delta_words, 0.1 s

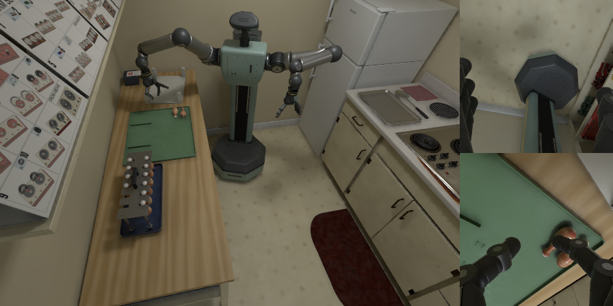R -501 956 1408, 15 99 -5, 59 -5 81, 33, tips 0 -26 145, 23 103 129, 0 25 146, -23 103 129. L 392 975 1251, 0 100 0, -94 1 -33, 126, tips 0 76 145, 23 -74 147, 0 -74 147, -23 -74 147. Base. Camera 1106, 1 74 68, 100 -1 0

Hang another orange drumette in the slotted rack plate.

R right 16 down 7 near 7 tipnear 1 ccw 16 tipright 1 open 1t500500500i500500500m500499500r500500500 L right 0 B500500500
